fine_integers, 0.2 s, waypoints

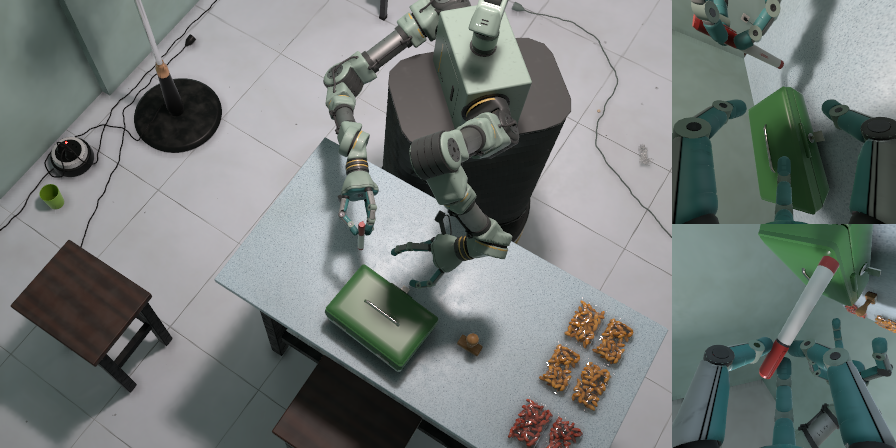R 416 376 914, 10 99 -11, -100 10 1, 17, tips 0 -23 147, 12 7 146, -12 7 145. L 319 467 872, 74 -23 -63, -57 -71 -41, 95, tips 0 56 147, 48 -28 147, -48 -28 147. Camera 626 1182 2678, -7 -43 -90, -98 20 -2
41578,37593,91442,-12098,13443,10938,1749,0,-2295,14653,1213,660,14559,-1164,678,14542,31884,46691,87238,-24955,11413,-12861,9490,0,5572,14659,4782,-2787,14703,-4790,-2760,14666

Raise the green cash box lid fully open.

41599,37520,91495,-12140,13407,10912,275,0,-1762,14461,1014,331,14440,-1081,345,14428,31039,50381,83190,-21365,12274,-11450,9532,0,5553,14656,4752,-2763,14700,-4783,-2742,14662
